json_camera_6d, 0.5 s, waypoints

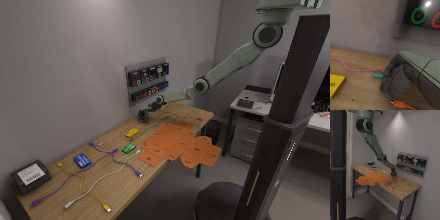R -194 101 1332, -31 94 13, -71 -32 62, 0, tips 22 45 129, 25 66 131, 8 52 89, -13 48 80. Base. Camera 689, 0 -89 -45
{"arm": {"position": [-0.194, 0.101, 1.332], "rotation": [-0.629, -0.098, -0.772, -0.714, -0.322, 0.622], "gripper": 0.000, "thumb": [0.022, 0.045, 0.129], "index": [0.025, 0.066, 0.131], "middle": [0.008, 0.052, 0.089], "ring": [-0.013, 0.048, 0.080]}, "base": [0.000, 0.000, 0.000]}

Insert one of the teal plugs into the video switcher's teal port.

{"arm": {"position": [-0.187, 0.082, 1.326], "rotation": [-0.630, -0.110, -0.768, -0.712, -0.314, 0.629], "gripper": 0.000, "thumb": [0.028, 0.075, 0.109], "index": [0.031, 0.038, 0.110], "middle": [0.008, 0.052, 0.084], "ring": [-0.013, 0.048, 0.075]}, "base": [0.000, 0.000, 0.000]}
